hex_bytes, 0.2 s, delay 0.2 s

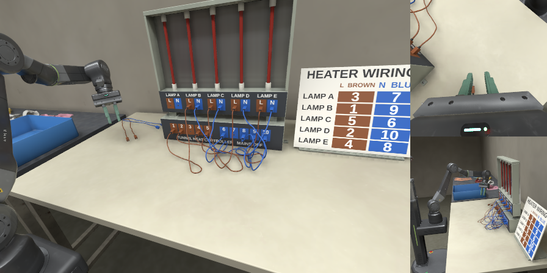R -430 292 810, 20 91 -37, -88 0 -47, 27. Base. Camera 430, -4 45 89, 100 9 0

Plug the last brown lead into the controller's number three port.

6916E4868800800800C13800800800
